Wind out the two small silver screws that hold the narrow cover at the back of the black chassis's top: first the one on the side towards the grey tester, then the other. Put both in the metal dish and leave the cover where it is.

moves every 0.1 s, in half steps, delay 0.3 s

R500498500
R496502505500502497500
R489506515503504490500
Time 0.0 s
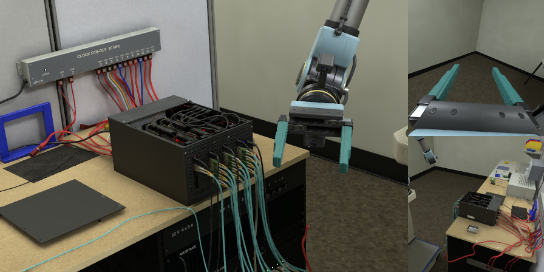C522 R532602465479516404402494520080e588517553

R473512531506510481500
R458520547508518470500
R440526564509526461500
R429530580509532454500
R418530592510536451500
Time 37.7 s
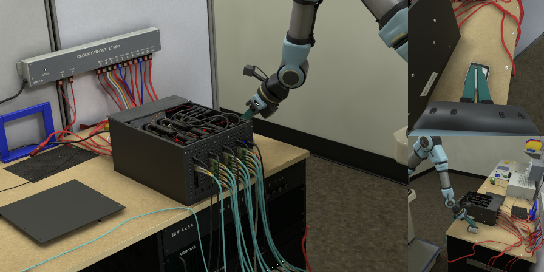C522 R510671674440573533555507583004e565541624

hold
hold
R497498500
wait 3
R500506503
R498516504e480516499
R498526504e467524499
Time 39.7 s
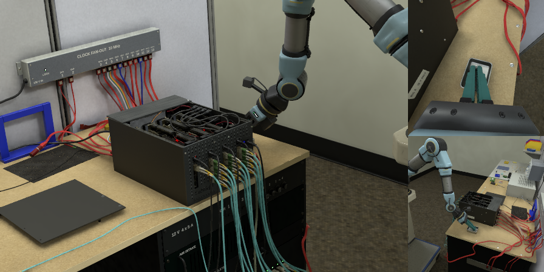C522 R509678675440573533555507583006e558548625

R500490500496506501500
R498474501487516506500
R487450506476534512500
R473424514463558517500
R457408516452578519500
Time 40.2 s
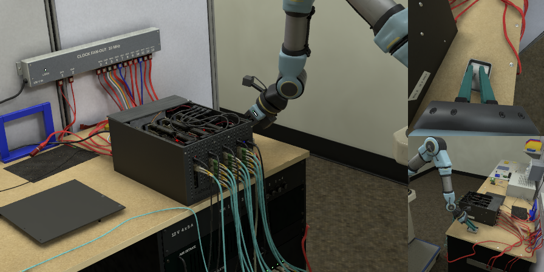C522 R508675675441573534562514577014e560545624

R449404519446590521500
R446412514440594523504
R453420509437594525500
R461432503434592525500e506490488
R468440496433590523500
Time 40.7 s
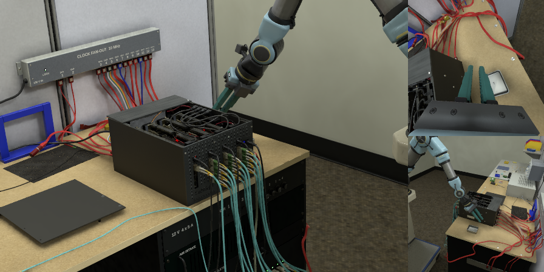C522 R497653679453580538588547509018e571534617

R476450490432588521500
R485458486429588518500
R493468483429590514500
R496472481430590508500
R499478481432590504500
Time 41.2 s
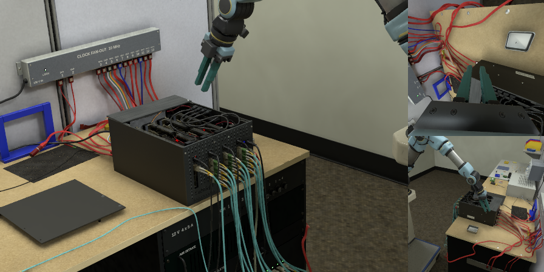C522 R489638678462590519543536417018e570533615

R501484480433592499500
R503488480437596494500
R503490480439598487500
R503494480443598482500
R502498482448598478500
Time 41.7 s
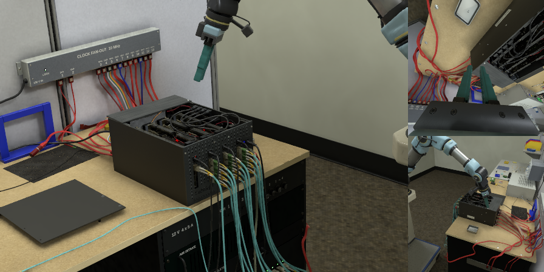C522 R489633673465593492460477411018e565536616

R501502484453600475500
R500504486456602470500
R498506487461604466500
R496508488467606464500
R494510492473606465500
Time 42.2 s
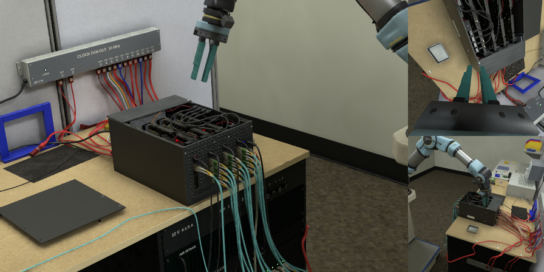C522 R489633668471593478404472507018e558541615

R493510493479608463500
R491512494485608464500
R488512496490608465500
R487514499496610466500
R484514499502610469500
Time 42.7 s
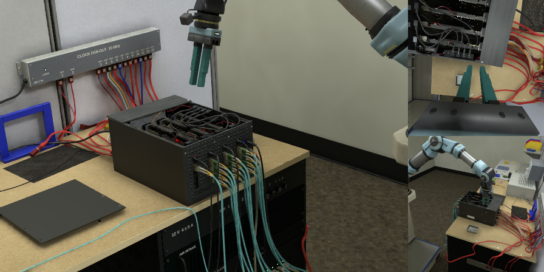C522 R487636666481596481445506583018e547546608

R486514500508604473500
R487512502511592477500
R490510503511572485500
R491506501510548490500
R497502502505526494500
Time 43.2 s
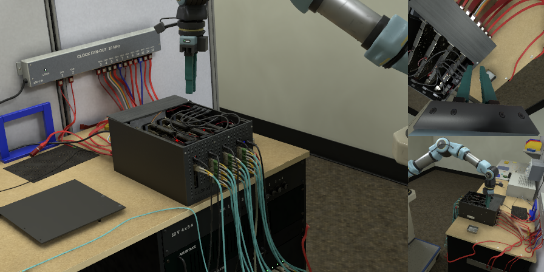C522 R483640666497600496546505589018e535555597

R500500500
hold
hold
hold
R502498499
